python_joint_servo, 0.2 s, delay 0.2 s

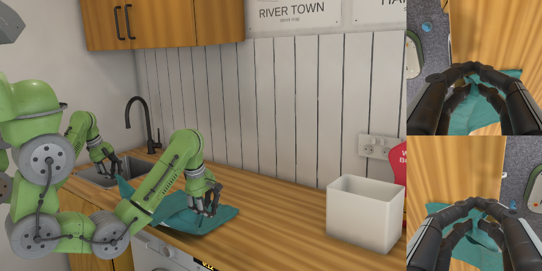R joints 8 -18 70 79 127 150 -69, 502 -225 1049, 32 10 -94, -95 -4 -32, 0, tips 18 -4 147, 18 6 148, -18 10 147, -18 -6 148. L joints 19 -22 69 85 78 -157 -122, 467 290 1048, 33 -7 -94, 94 8 32, 0, tips 18 3 147, 18 -6 149, -18 -5 148, -18 10 148. Torso joints 758. Base. Camera -171 -996 1567, 64 72 -27, 74 -67 -8
right.servo_j([0.147, -0.314, 1.223, 1.378, 2.218, 2.626, -1.206])
right.gripper.move(0.000)
right.move_thumb(0.018, -0.004, 0.147)
right.move_index(0.018, 0.006, 0.148)
right.move_middle(-0.018, 0.010, 0.147)
right.move_ring(-0.018, -0.006, 0.148)
left.servo_j([0.337, -0.380, 1.207, 1.491, 1.367, -2.731, -2.126])
left.gripper.move(0.000)
left.move_thumb(0.018, 0.003, 0.147)
left.move_index(0.018, -0.006, 0.149)
left.move_middle(-0.018, -0.005, 0.148)
left.move_ring(-0.018, 0.010, 0.148)
torso.move(0.758)
base.move(0.000, 0.000, 0.000)

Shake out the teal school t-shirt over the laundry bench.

right.servo_j([0.150, -0.331, 1.235, 1.387, 2.214, 2.633, -1.213])
right.move_thumb(0.018, 0.023, 0.130)
right.move_index(0.018, -0.033, 0.121)
right.move_middle(-0.018, -0.027, 0.123)
right.move_ring(-0.018, 0.033, 0.121)
left.servo_j([0.340, -0.398, 1.220, 1.500, 1.374, -2.737, -2.123])
left.move_thumb(0.018, -0.024, 0.131)
left.move_index(0.018, 0.034, 0.121)
left.move_middle(-0.018, 0.032, 0.121)
left.move_ring(-0.018, -0.028, 0.123)
base.move(0.001, 0.000, 0.000)
